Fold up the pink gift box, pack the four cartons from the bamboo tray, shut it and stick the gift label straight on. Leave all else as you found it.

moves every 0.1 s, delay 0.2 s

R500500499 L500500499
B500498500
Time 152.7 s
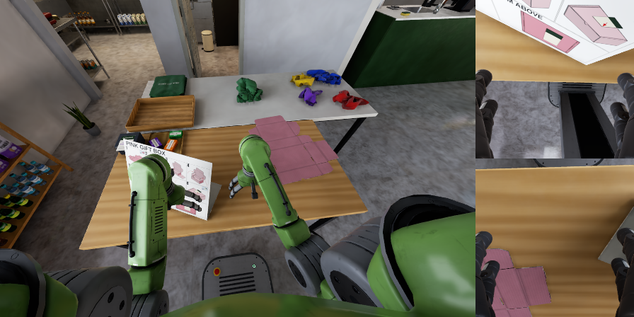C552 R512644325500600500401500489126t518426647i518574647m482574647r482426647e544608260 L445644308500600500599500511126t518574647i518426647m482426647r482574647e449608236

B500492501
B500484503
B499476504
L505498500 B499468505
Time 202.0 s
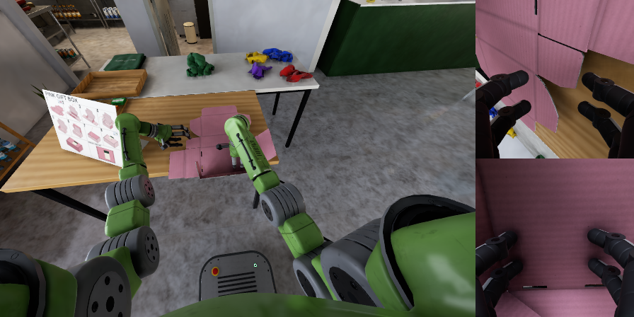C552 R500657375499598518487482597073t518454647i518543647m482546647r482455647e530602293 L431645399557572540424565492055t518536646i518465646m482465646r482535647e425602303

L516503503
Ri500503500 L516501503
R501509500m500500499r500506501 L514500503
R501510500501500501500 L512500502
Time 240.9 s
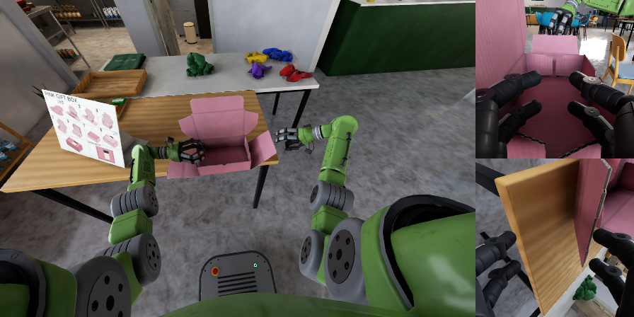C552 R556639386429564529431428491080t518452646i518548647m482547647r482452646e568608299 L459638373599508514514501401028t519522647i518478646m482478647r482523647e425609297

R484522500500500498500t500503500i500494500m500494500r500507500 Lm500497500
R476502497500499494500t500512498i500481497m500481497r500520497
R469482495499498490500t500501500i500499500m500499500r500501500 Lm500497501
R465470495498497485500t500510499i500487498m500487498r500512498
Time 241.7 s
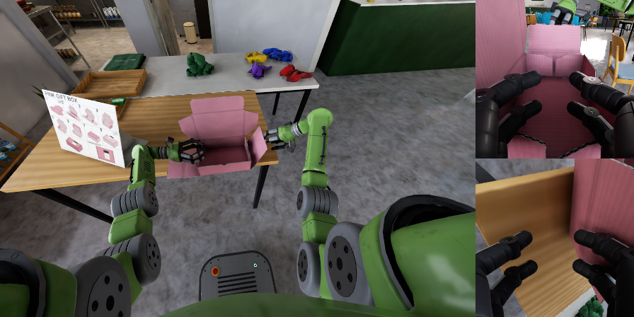C552 R538639384445580524417446489045t518468646i518530646m482530646r482470646e557609297 L459638373599508514514500401028t519522647i518478646m482478647r482522646e425609297

R474485497501495483500i500504500
R474489497501495487500i500504500
R472494496501497491500 Lm500496500
R471501496500498495500i500502501
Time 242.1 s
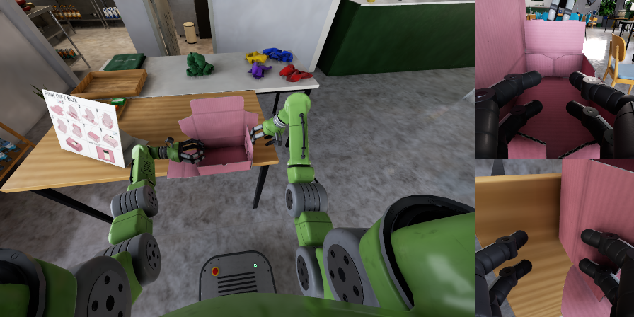C552 R527632383466591522406469483055t518465647i518536646m482535646r482465647e548604298 L459638373599508514514500401028t519522647i518478646m482479647r482521647e425609297

R472508496 Lr500503500
R475515497500500500500 Lr500504500
R478520497i500507501
R483523497i500509501
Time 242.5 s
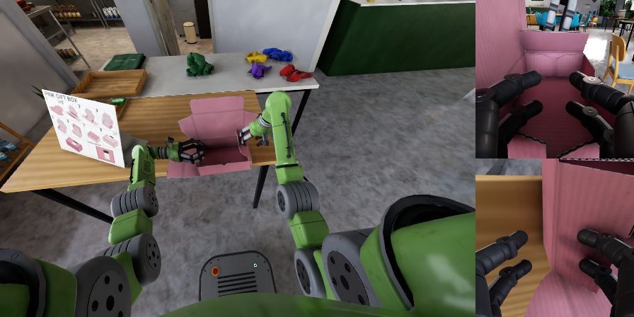C552 R515633381471593521405475481051t518464647i518531646m482535646r482465647e542604298 L459638373599508514514501401028t519522647i518478646m482479646r482521647e425609297

R488522498i500509501 Lm500495501
R494515499
Lr500505501
hold
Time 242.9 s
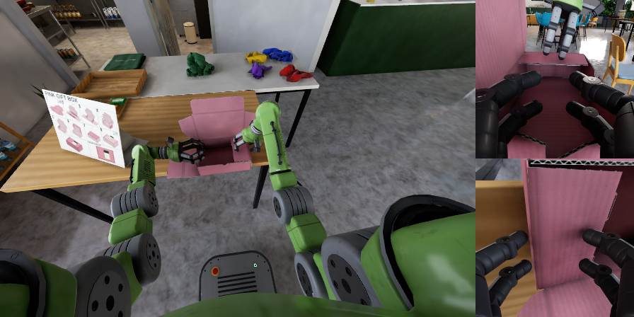C552 R509641381471593521405475481058t518464647i518538647m482535646r482465647e540608296 L459638373599508514514500401028t519522647i518478646m482479646r482521646e426609297

Ri500499500
R501499500500500499500t500503500m500497500r500503500
R503493499499501496500t500505500i500492500m500492500r500505500 Lr500504500
R505489499497501492500t500505500i500488500m500494500r500505500
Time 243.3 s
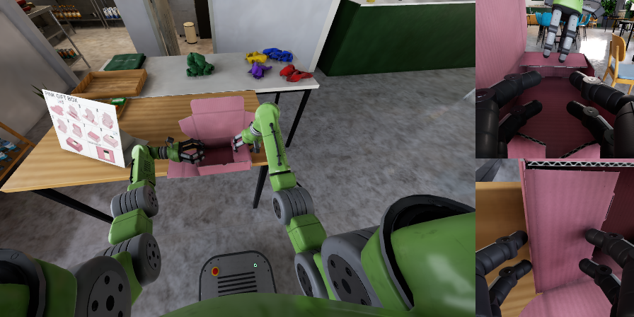C552 R509642380471593521405475481060t518464647i518540647m482535646r482465647e539609296 L459638373599508514514500401028t519522647i518478646m482478647r482522647e426609297

R503501500496502489500t500506500m500495500r500505500
R501518501495502488500t500506500i500493500m500495500r500505500
R500528501495502488500t500501500i500494499r500505500
R501527501496501490500i500494499r500500499
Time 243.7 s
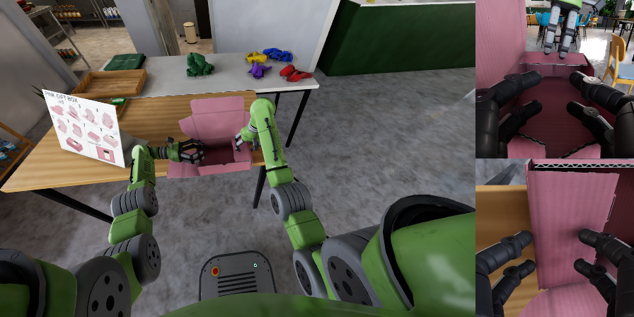C552 R510641380483597518402486484046t518470647i518532647m482529646r482470647e537606298 L459638373599508514514500401028t519522647i518478646m482478647r482522646e426609297

R501525501497501492500t500503499i500497499r500502499
R502522501497501493500t500508498i500493498m500494498r500507498
R503516502496500496500t500508498i500492498m500493498r500509498
R504511501496500498500t500506499i500493499m500493498
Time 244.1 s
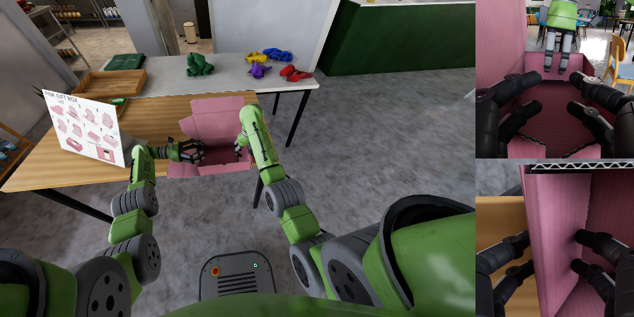C552 R511651380496599511401498486040t518473647i518528646m482526646r482473646e534606301 L459638373599508514514500401028t519522647i518478646m482478647r482522647e426609297

R504506501t500504499i500494499m500493499r500506499
R503503501499500500500t500502500i500497500m500497500r500503500
Rt500499501i500500501m500499501r500500501 Lm500495500
R501500500t500498501i500502501m500501501r500498501
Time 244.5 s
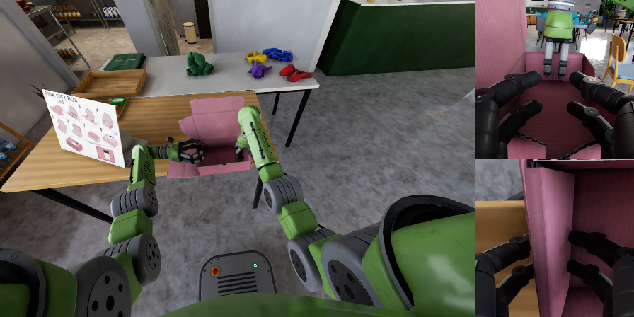C552 R512655381499600507401500486025t518481645i518522645m482520645r482481644e533606303 L459638373599508514514500401028t519522647i518478646m482478647r482522647e426609297

R501500500t500498501i500502501m500501501r500497501
Rt500495501i500503501m500505501r500494501 Lr500503501
Ri500503501m500505501r500495501
Ri500502501m500505501
Ri500501501
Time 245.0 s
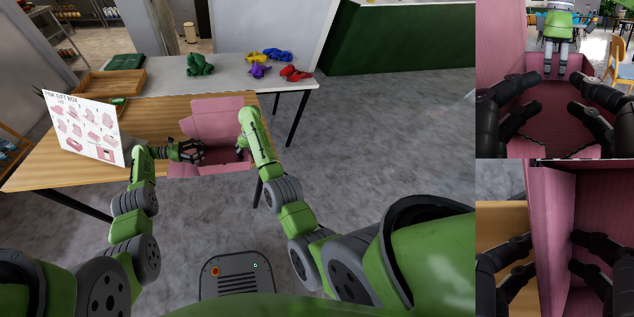C552 R512655381499600507401500486030t518478646i518524646m482523646r482478646e533606303 L459638373599508514514500401028t519522647i518478646m482478646r482522647e426609297

L500500500500500500500
Rm500499500 Lm500496501r500502500
Ri500498500m500498500
Lr500500499
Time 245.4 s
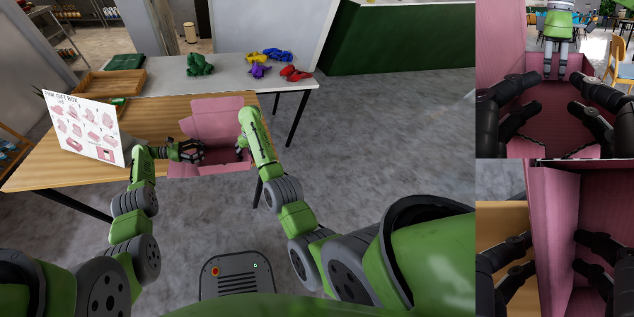C552 R512655381499600507401500486037t518475647i518528647m482528647r482475646e533606303 L459638373599509514514500401028t519522647i518478646m482477646r482523647e426609297

Ri500497500 Lm500499501r500499500
Rm500498499 Lr500498500
R502499499i500496499 L503505497
R503498498m500498499 L505509494498501498500m500501500
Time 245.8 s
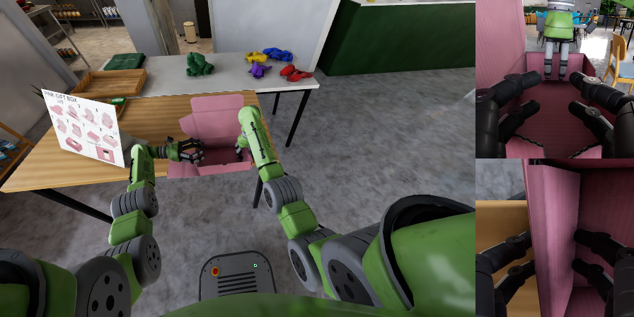C552 R512655380499600507401500486037t518475647i518528647m482527647r482475646e533606303 L459638373599509514514501401028t519522647i518478646m482475647r482524647e426609296

Ri500496499 L505510493498501497500
R501499498i500496499m500498500 Lm500501499r500500499
R501500499
Ri500496499m500498500 Lm500502499r500503500
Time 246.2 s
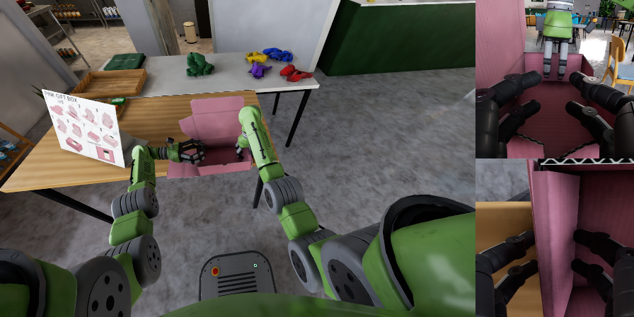C552 R513655380499600507401500486036t518475647i518527647m482526646r482475646e534606303 L459638372599507513513500401028t519522647i518478646m482476647r482520647e426610296

Ri500495499 L503509496r500505501
Rt500501500i500496499r500501500 Lr500506501
R501500500t500505500i500498499m500499500r500504500 Lr500506501
R502500500i500499499m500501500 Lr500507501
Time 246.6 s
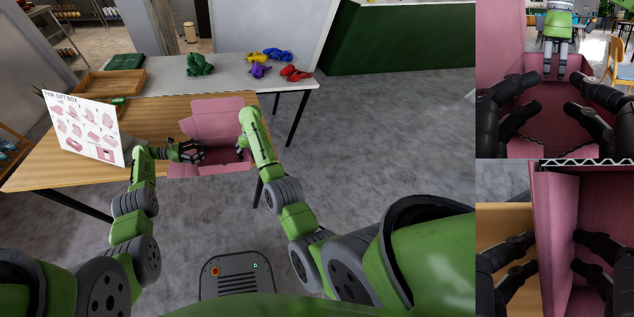C552 R513654380499600507401500486036t518475647i518526647m482525647r482475646e534606302 L459638372599507513513500401028t519522647i518478646m482478646r482518646e426610296

Rt500505500i500499500r500504500
R503499500t500505500i500499500r500504500 Lr500507501
Rt500505500i500499500r500504500
R502499500t500505500r500504500 Lr500507501
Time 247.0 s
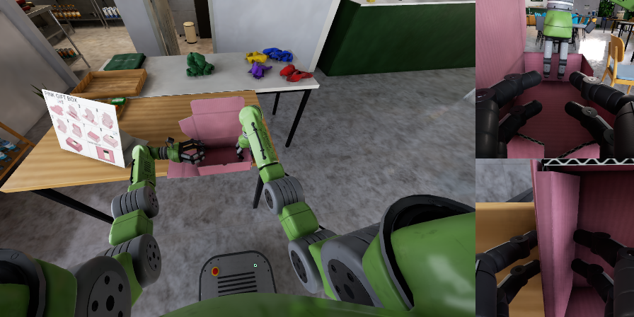C552 R513655380499600507401500486032t518480647i518527647m482526647r482479646e534606302 L459638372599508513513500401028t519522647i518478646m482478646r482520646e426610296

R502498500t500505500r500504500
Rt500505500i500498499m500499500r500504500 Lr500506501
R501499500t500505500r500504500
Rt500503500i500498499r500504500 Lm500500501
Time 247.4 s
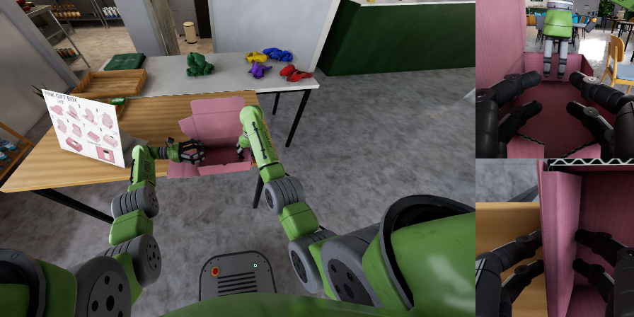C552 R514654380499600507401500486027t518486647i518529647m482528647r482483646e534606302 L459638372599508513513500401028t519522647i518478646m482478646r482522646e426609296

Rt500499500i500499500r500504501 Lr500505501
Rr500504501
Ri500499500r500505500
Rt500508497i500489497m500489497r500510495
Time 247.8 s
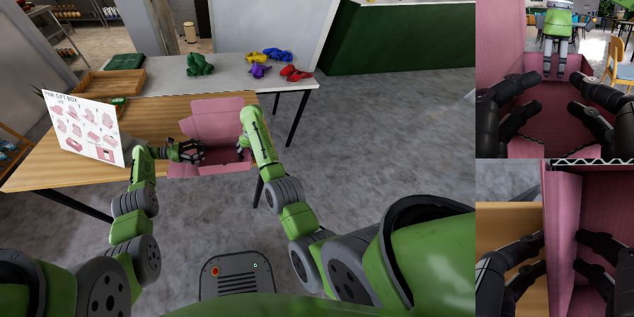C552 R514654380499600507401500486025t518488647i518529647m482528647r482487647e534606302 L459638372599508513513500401028t519522647i518478646m482478647r482523647e426609296

Rt500519492i500474491m500474491r500524487
R501500499t500526485i500462483m500462482r500535477 Lr500504501
Rt500525485i500462483m500462482r500535477 Lm500500499r500503500
Ri500466485
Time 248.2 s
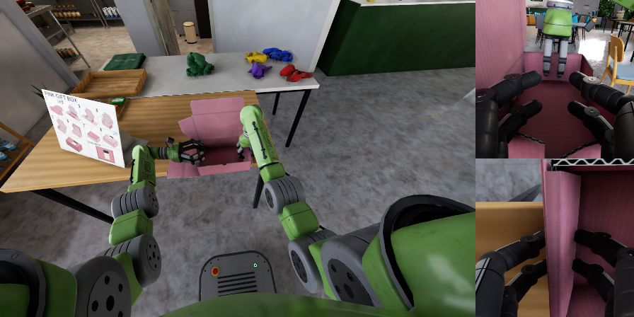C552 R514654380499600507401500486021t518490646i518527646m482526646r482490646e534606302 L459638372599508513513500401028t519522647i518478646m482478647r482523647e426609296

Rt500518490i500477490m500476489r500528482
Lm500498500r500503500
Rt500516491i500481492m500479491r500524485
R498501500t500513493i500485494m500483493r500520488 Lm500497500r500503500
R498502500t500511494i500488495m500486494r500517490
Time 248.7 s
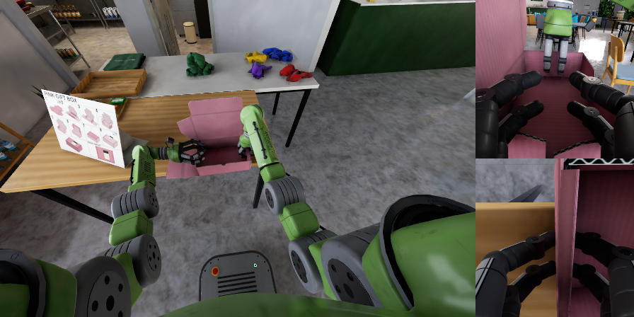C552 R514654380499600507401500486003t518496643i518516643m482515643r482496643e534606302 L459638372599508513513500401028t519522647i518478646m482480646r482523647e426610296

R498503500t500509495i500490496m500488495r500515492 Lm500497501
R498504499i500491497m500489496r500514493 Lr500503501
R497504499t500509496i500492498m500490497 Lm500497501
R497506499t500508496m500491497r500514493
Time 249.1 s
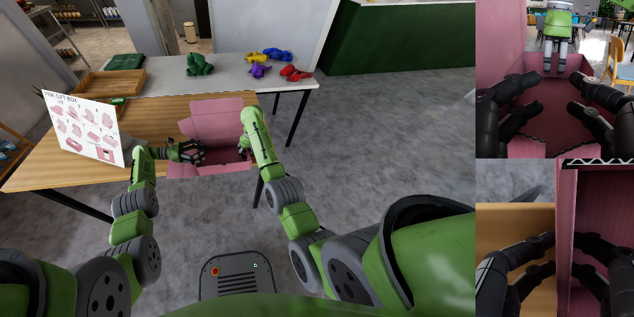C552 R515655380499600506401500486004t518496644i518516644m482516644r482496644e534606303 L459638372599508513513500401028t519522647i518478646m482479646r482522646e426610296

R497507499i500493498r500513493
R498508499 Lm500498500
Rm500492497r500512494
R497508499
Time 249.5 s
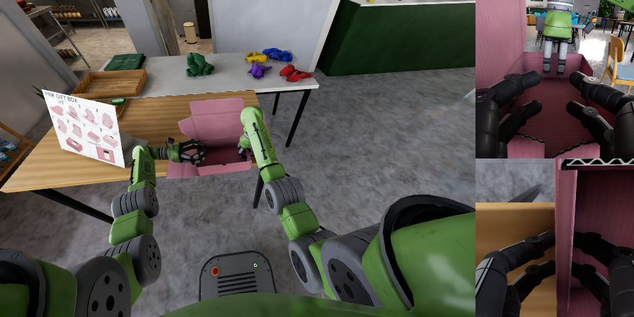C552 R514655380499600507401500486004t518496644i518516644m482516644r482496644e534606303 L459638372599508513513500401028t519522647i518478646m482478647r482521647e426610297

Ri500494498 Lr500504500
Rt500507497
Rt500505498i500496499m500495499r500508497
R497505499t500501500i500499500m500499500r500502500
R496502499t500499500i500501500m500501500r500499500 Lr500505501
R496501499t500499500m500501500r500499500
R496500499t500499499i500502500m500502500r500499499 Lm500498501r500505501
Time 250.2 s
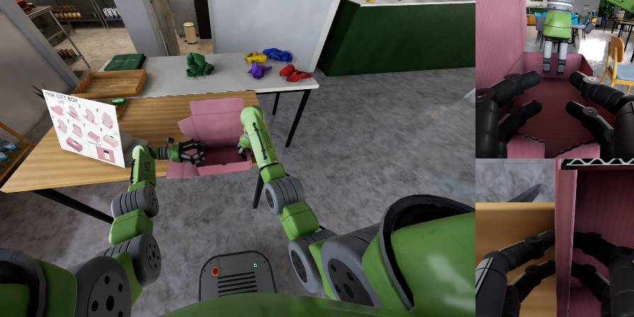C552 R514655381499600507401500486006t518495644i518517644m482516644r482495644e534606303 L459638372599508513513500401028t519522647i518478646m482478646r482521646e425610297

R497499499t500500499i500502500m500502500r500500499
Ri500501500m500501500
Ri500499500m500499500
Ri500497500m500497500
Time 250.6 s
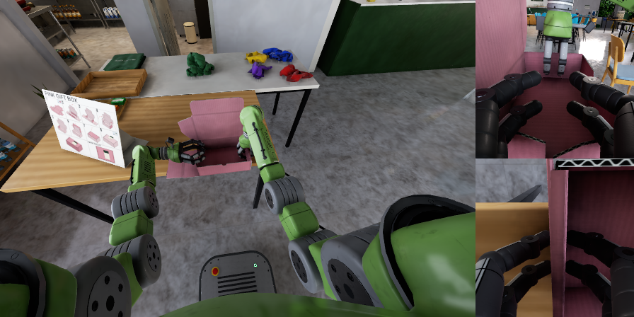C552 R514655380499600507401500486012t518491644i518519644m482518644r482491645e534606303 L459638372599508513513500401028t519522647i518478646m482478647r482522647e426610296

Rt500496502i500502503m500502503r500496502 Lr500504500
R497500499500501500500i500501503m500501503
R497499499t500496502i500500503m500500503
Ri500497501m500497501
R501499500i500495500m500495500 Lm500498500
R502499500i500494500m500494500
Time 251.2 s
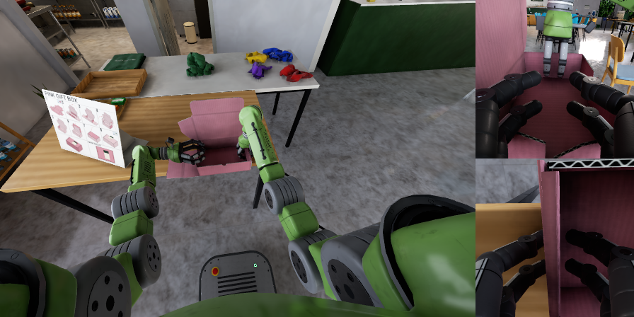C552 R513654380499600507401500487016t518487646i518519647m482519647r482487646e534606302 L459638372599508513513500401028t519522647i518478646m482478647r482522647e426610296

R502499500i500494500m500494500
R501499500i500494500m500494500 Lm500497500
Ri500494500m500499500
Rt500508497i500489495m500488495r500511496
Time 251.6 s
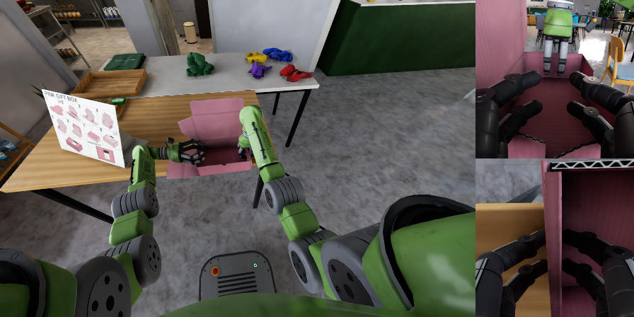C552 R514654380499600507401500487011t518486647i518514647m482513647r482486647e534606302 L459638372599508513513500401028t519522647i518478646m482479647r482522647e426610296

Rt500518492i500476486m500475486r500524488 Lm500497500
Rt500525486i500465476m500464476r500535478
Ri500465477
Rt500520489i500469481m500469481r500529483
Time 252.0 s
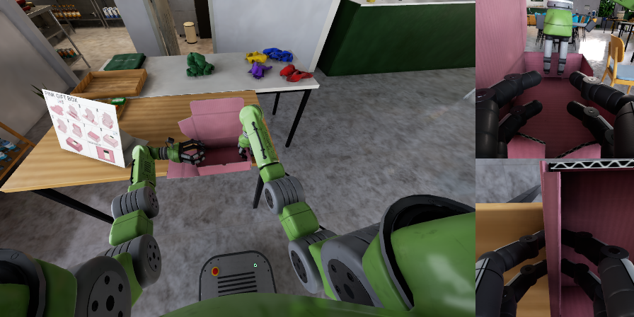C552 R514654380499600507401500487004t518490646i518510646m482510646r482490645e534605302 L459638372599508513513500401028t519522647i518478646m482478646r482522647e426610296

R501501500t500517491i500473484m500473484r500525486
R501502500t500515493i500476487m500475487r500522489
R501503500t500513493i500478488m500477488r500520489
R501504500t500513494i500479489m500479489r500519491 Lm500496501
R501506500t500512494i500480490m500480490r500518491 Lr500503501
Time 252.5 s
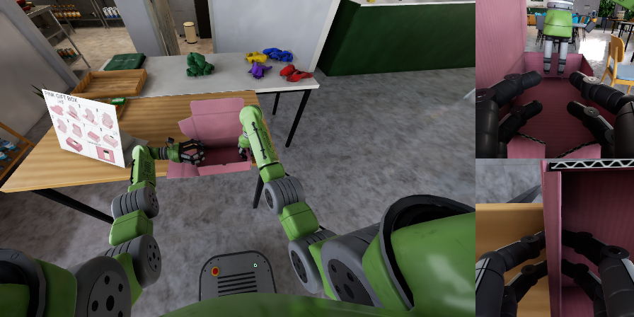C552 R514654380499600507401500487003t518491645i518510646m482510646r482491645e534606302 L459638372599508513513500401028t519522647i518478646m482479646r482522647e426610296

R501508500i500481490
R501509500500500500500t500511495i500482491m500481491r500517492
R501510500 Lm500498500r500504500
hold
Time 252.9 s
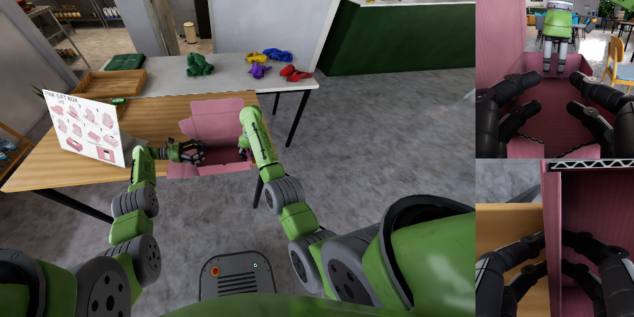C552 R514655380499600507401500487004t519490645i518510646m482510646r482490645e534606303 L459638372599508513513500401028t519522647i518478646m482477647r482522647e426610297

R501510500 Lm500499500
hold
Lm500499500
Rt500507497i500488495m500488495r500511496
R500507500t500502499i500497499m500497499r500503499 Lm500499500r500505501
R500505500t500499500i500501500m500501500r500499500 Lm500500501
R499503500t500499500i500501500m500501500r500499500 Lm500500501
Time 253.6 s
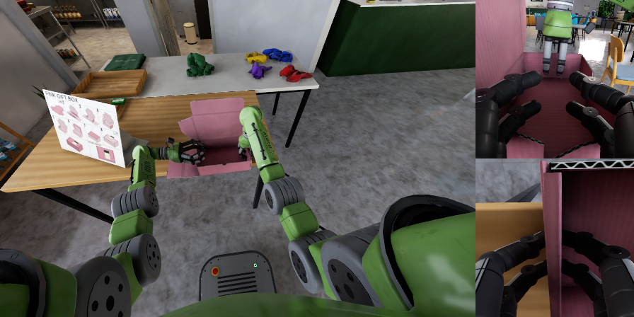C552 R514655381499600508401500487004t519490645i518510646m482510646r482490645e534606303 L459638373599507513513500401028t519522647i518478646m482477647r482521646e426610298

R499501499t500498500i500502500m500502500r500498500
R499499499 Lm500499500r500504500
hold
Lr500503500
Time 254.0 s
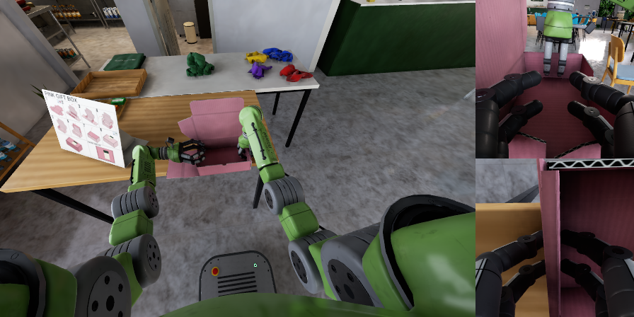C552 R513655380499600507401500487009t519487645i518513646m482513646r482487646e534606302 L459638372599508513513500401028t519522647i518478646m482479647r482523647e426610296

Lm500498500
Rt500501501i500498501m500497501r500502501
R501499500t500498501i500497501m500496501 Lm500497500
R502499500500499500500i500496501m500496500r500503501
R502499500i500495500m500499499r500499500 Lr500502501
R502499500t500508498i500489495m500488495r500510496 Lm500497500
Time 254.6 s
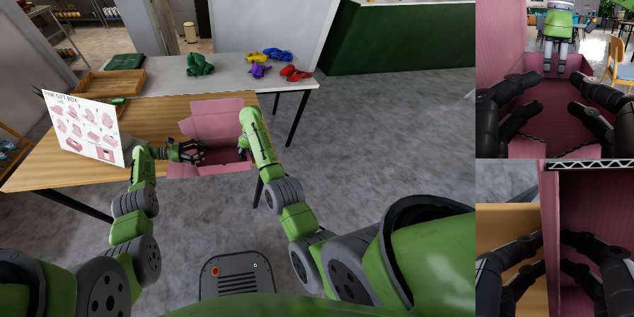C552 R513654380499600507401500487010t519486646i518512647m482512647r482487647e534606302 L459638372599508513513500401028t519522647i518478646m482479647r482523647e426610296

R502499500t500518492i500475486m500474486r500524487
R503499500t500526486i500464476m500463476r500535478 Lr500502500
R503499500i500464476m500464476r500535478 Lm500497500
Rm500464476
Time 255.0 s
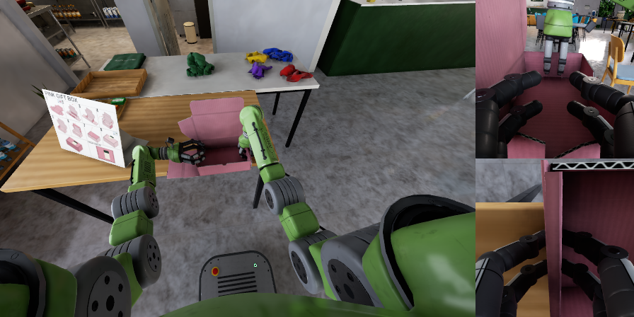C552 R514654380499600507401500486004t519490645i518510647m482509646r482490646e534606302 L459638372599508513513500401028t519522647i518478646m482479646r482522647e426610296

Rt500521488r500533479
hold
Lm500496501
hold
Rt500520489i500467478m500466478r500531480
R502501500t500519490i500468479m500467479r500530481
R502502500t500518490i500468480r500530482
R502503500i500469481m500468480
R502504500t500518491r500529483 Lm500497501
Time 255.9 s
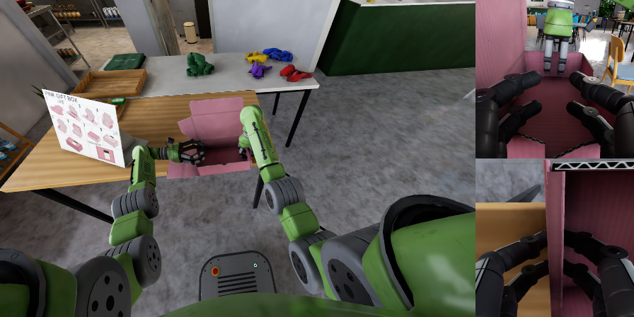C552 R514654380499600507401500486003t519491645i518510646m482509646r482490645e534606302 L459638372599508513513500401028t519522647i518478646m482478646r482522647e426610296

R502505500i500470481
R502506500t500517491m500469481 Lr500503500
R503508500
R503509500
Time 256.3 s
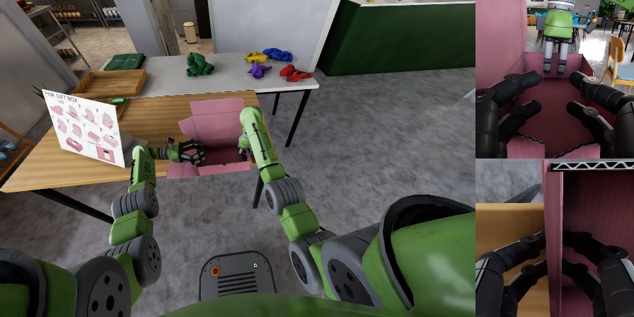C552 R514655380499600507401500486003t519491645i518509646m482509646r482490645e534606302 L459638372599508513513500401028t519522647i518478646m482477647r482522647e426610297

Lm500499500
hold
Ri500471483r500528484 Lr500505501
hold
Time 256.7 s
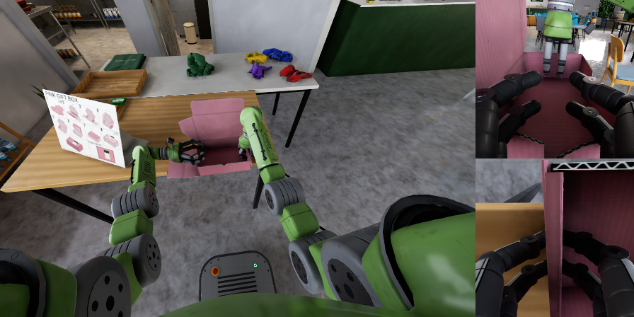C552 R514655381499600508401500486003t519491645i518510646m482509646r482490645e534606303 L459638373599507513513500401028t519522647i518478646m482477647r482521646e426610298

R502508500t500511495i500480490m500479489r500519491 Lm500499500
R501506500t500503499i500495498m500495498r500505498
R501503500t500499500i500501500m500501500r500499500 Lm500500499
R500501500t500499500i500501500m500501500r500499500
R500500500t500498500i500501500m500501500r500498500 Lm500499500
Rt500498500i500501500m500501500
R500500499
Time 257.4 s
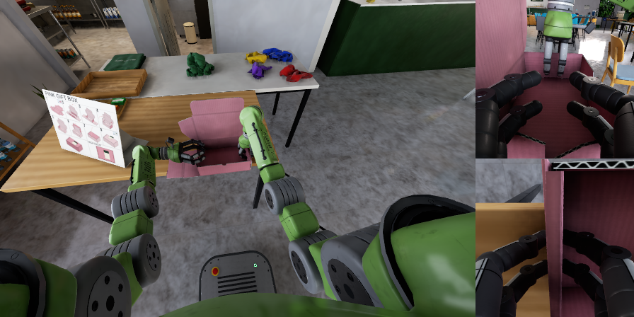C552 R514655380499600507401500486007t519489645i518512646m482511646r482488646e534606303 L459638372599508513513500401028t519522647i518478646m482479646r482522647e426610297

hold
Rt500501500 Lr500503500
Rt500501502i500496500m500496500r500502501 Lm500497501
Rt500502502i500495500m500495500r500503501
R501499500t500502501i500498500m500498500
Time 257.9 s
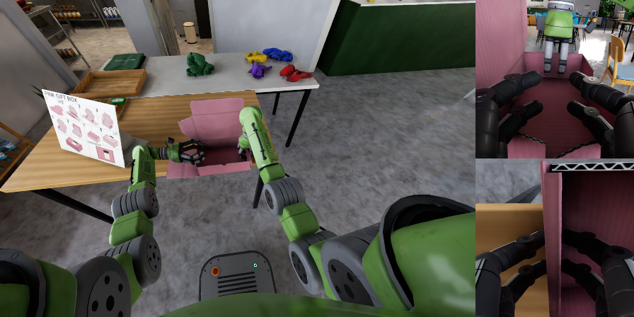C552 R513655380499600507401500486010t519487645i518513646m482513646r482487646e534606302 L459638372599508513513500401028t519522647i518478646m482479646r482523647e426610296

R502499500i500497499m500497499r500502499
R502499500t500511495i500483492m500483492r500517492
R502499500t500520489i500469482m500469482r500529483
R502499500t500524485i500463475m500463475r500535477
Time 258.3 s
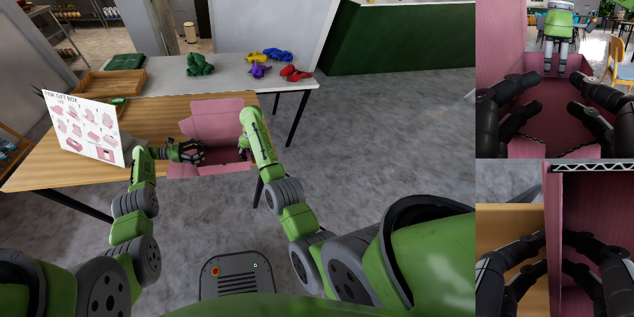C552 R514654380499600507401500486008t519488647i518512647m482512647r482488647e534606302 L459638372599508513513500401028t519522647i518478646m482478647r482522646e426610296

R502498500i500464476r500533478
Rt500522487r500533479 Lm500497501
hold
Lr500503501
